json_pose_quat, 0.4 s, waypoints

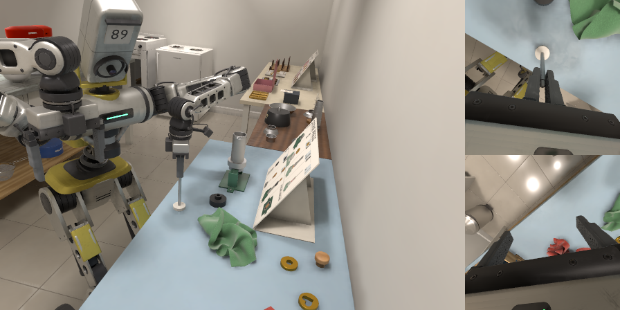R 375 -277 315, 0 0 -100, 0 100 0, 110. L 311 81 137, 0 0 -100, 73 -68 0, 10. Base. Camera 955 -539 633, -53 73 -43, 78 62 9
{"right": {"position": [0.375, -0.277, 0.315], "rotation": [0.001, 0.001, 1.000, 0.000], "gripper": 0.110}, "left": {"position": [0.311, 0.081, 0.137], "rotation": [0.001, 0.918, 0.398, 0.002], "gripper": 0.010}, "base": [0.000, 0.000, 0.000]}

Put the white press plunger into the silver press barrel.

{"left": {"position": [0.311, 0.084, 0.148], "rotation": [0.000, 0.916, 0.402, 0.002], "gripper": 0.001}}
